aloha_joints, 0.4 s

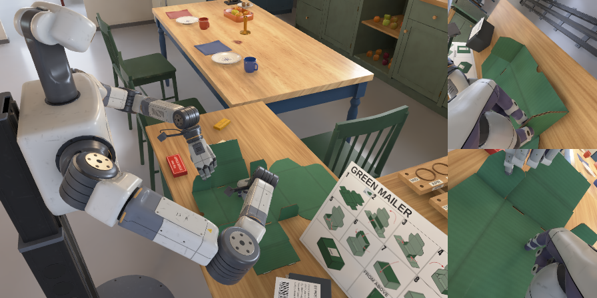R joints 57 35 -79 89 88 -51 -43, 508 -58 794, 1 0 -100, 7 100 0, 67, tips 17 -9 122, 15 103 124, 6 43 74, -10 40 66, -21 39 60. L joints 38 45 -58 121 65 -63 -34, 408 78 848, 19 2 -98, 2 100 2, 0, tips 15 -39 124, 17 -50 125, 6 -44 67, -10 -40 60, -21 -39 54. Torso joints 699. Base. Camera 123 -854 1700, 29 74 -60, 93 -38 -2
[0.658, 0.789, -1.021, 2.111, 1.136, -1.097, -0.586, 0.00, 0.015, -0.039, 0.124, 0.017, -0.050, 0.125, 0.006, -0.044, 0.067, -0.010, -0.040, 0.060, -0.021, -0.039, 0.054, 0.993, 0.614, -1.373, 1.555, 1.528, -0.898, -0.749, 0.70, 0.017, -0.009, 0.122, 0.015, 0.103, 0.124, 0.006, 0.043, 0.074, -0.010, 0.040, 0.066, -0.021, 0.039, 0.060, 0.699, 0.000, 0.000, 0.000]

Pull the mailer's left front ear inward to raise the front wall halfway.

[0.792, 0.663, -1.044, 1.920, 1.223, -1.266, -0.586, 0.00, 0.018, -0.066, 0.111, 0.022, -0.023, 0.110, 0.006, -0.044, 0.064, -0.010, -0.041, 0.057, -0.021, -0.041, 0.052, 0.987, 0.599, -1.391, 1.522, 1.512, -0.907, -0.754, 0.54, 0.015, -0.008, 0.123, 0.015, 0.092, 0.127, 0.006, 0.044, 0.075, -0.010, 0.041, 0.067, -0.021, 0.039, 0.060, 0.698, 0.000, 0.000, 0.000]
